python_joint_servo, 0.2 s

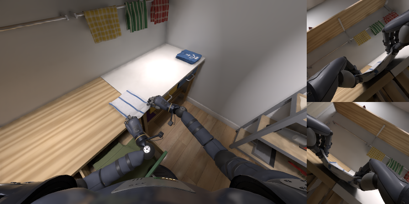R joints 19 18 -35 80 -61 34 85, 547 30 196, 36 71 -60, 27 54 80, 0, tips 14 41 124, 22 52 126, 3 52 125, -13 47 122, -27 49 110. L joints 1 16 -59 105 -81 -93 88, 435 131 193, 67 42 -61, -52 -32 -79, 0, tips 15 -39 125, 22 -52 126, 2 -53 126, -12 -47 122, -27 -49 109. Torso joints 714. Base. Head 0 52. Camera 125 0 763, 62 0 -79, 0 -100 0
right.servo_j([0.330, 0.308, -0.607, 1.403, -1.072, 0.602, 1.486])
right.gripper.move(0.000)
right.move_thumb(0.014, 0.041, 0.124)
right.move_index(0.022, 0.052, 0.126)
right.move_middle(0.003, 0.052, 0.125)
right.move_ring(-0.013, 0.047, 0.122)
right.move_little(-0.027, 0.049, 0.110)
left.servo_j([0.022, 0.272, -1.036, 1.834, -1.410, -1.615, 1.530])
left.gripper.move(0.000)
left.move_thumb(0.015, -0.039, 0.125)
left.move_index(0.022, -0.052, 0.126)
left.move_middle(0.002, -0.053, 0.126)
left.move_ring(-0.012, -0.047, 0.122)
left.move_little(-0.027, -0.049, 0.109)
torso.move(0.714)
base.move(0.000, 0.000, 0.000)
head.move(0.001, 0.908)

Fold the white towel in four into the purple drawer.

right.servo_j([0.326, 0.301, -0.600, 1.393, -1.071, 0.609, 1.474])
right.move_thumb(0.020, 0.077, 0.104)
right.move_index(0.019, 0.029, 0.115)
right.move_middle(0.005, 0.041, 0.120)
right.move_little(-0.027, 0.050, 0.110)
left.servo_j([0.020, 0.272, -1.037, 1.824, -1.410, -1.614, 1.542])
left.move_thumb(0.020, -0.079, 0.104)
left.move_index(0.019, -0.028, 0.115)
left.move_middle(0.005, -0.041, 0.120)
left.move_ring(-0.012, -0.048, 0.122)
left.move_little(-0.027, -0.050, 0.109)
torso.move(0.739)
